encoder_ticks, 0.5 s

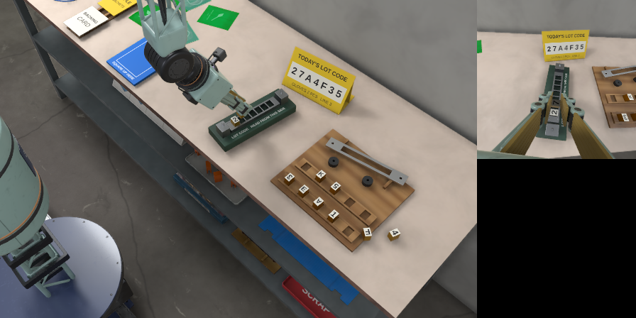R joints 31 46 136 157 34 -1, 665 -299 930, 54 -7 -84, -13 -99 0, 21. Torso joints 235. Base. Camera 67 -990 1986, 37 44 -82, 74 -67 -3
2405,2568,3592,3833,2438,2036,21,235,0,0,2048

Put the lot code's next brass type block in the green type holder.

2404,2581,3590,3840,2447,2028,14,235,0,0,2048
